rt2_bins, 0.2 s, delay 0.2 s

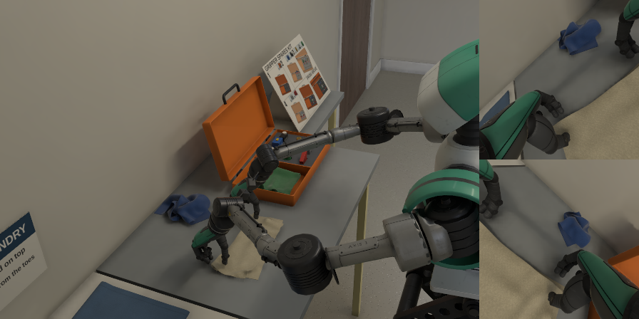R 635 -90 828, -18 -2 -98, 98 6 -18, 37, tips 15 21 124, 23 72 125, 6 72 125, -10 40 66, -22 40 59. L 634 124 826, -18 0 -98, -98 6 18, 37, tips 15 -21 124, 23 -73 125, 6 -72 125, -10 -41 66, -21 -39 60. Base. Camera 19 1115 1838, 40 -76 -51, -90 -43 -6

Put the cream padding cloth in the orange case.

0 133 128 128 129 119 128 151 128 128 128 128 128 128 128 128 128 128 128 128 128 128 128 133 128 128 127 119 128 151 128 128 128 128 128 128 128 128 128 128 128 128 128 128 128 128 128 128
